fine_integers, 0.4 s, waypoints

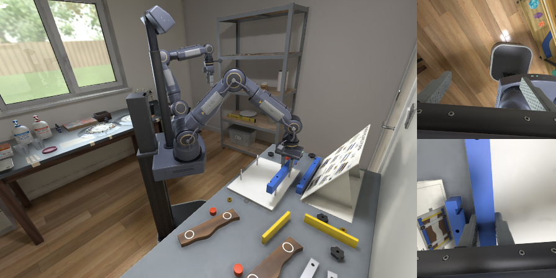R 509 -399 109, 0 0 -100, -59 81 0, 25. L 311 319 414, 0 0 -100, 0 -100 0, 110. Base. Camera 20 -1053 653, 16 88 -44, 98 -21 -6
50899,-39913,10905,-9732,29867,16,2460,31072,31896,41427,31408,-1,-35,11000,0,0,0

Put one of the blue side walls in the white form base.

50838,-39917,9959,-9727,29879,-4,0,31054,31907,41432,31407,-1,-17,11000,2,2,2
